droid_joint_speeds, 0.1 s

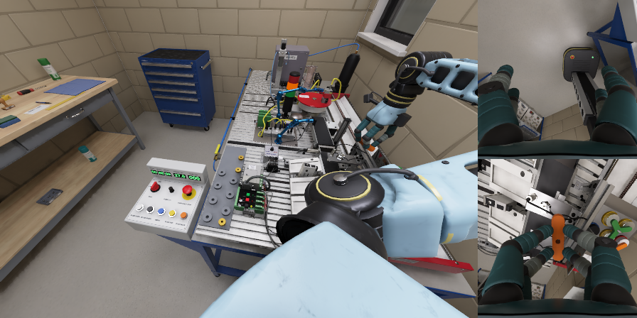R joints 59 145 -74 97 -65 84 -103, 90 -650 233, 1 0 -100, -53 -85 0, 11, tips 18 -13 130, 19 15 131, -19 15 131, -19 -13 131. L joints 115 73 -87 116 -70 111 -43, 378 300 304, 0 0 -100, 0 -100 0, 112, tips 19 66 131, 19 -66 131, -19 -66 131, -19 66 131. Torso joints 751. Base. Head -46 46. Camera 107 -58 573, 49 -50 -72, -72 -70 0

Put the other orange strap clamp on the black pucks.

[0.56, 0.05, -0.13, -0.55, -0.42, 0.39, -0.76, 1.00, 0.000, 0.000, 0.000, 0.000, 0.000, 0.000, 0.000, 0.000, 0.000, 0.000, 0.000, 0.000, 0.00, 0.00, 0.00, 0.00, 0.00, 0.00, 0.00, 0.00, 0.000, 0.000, 0.000, 0.000, 0.000, 0.000, 0.000, 0.000, 0.000, 0.000, 0.000, 0.000, -0.002, 0.000, 0.000, 0.00, 0.00, 0.00]
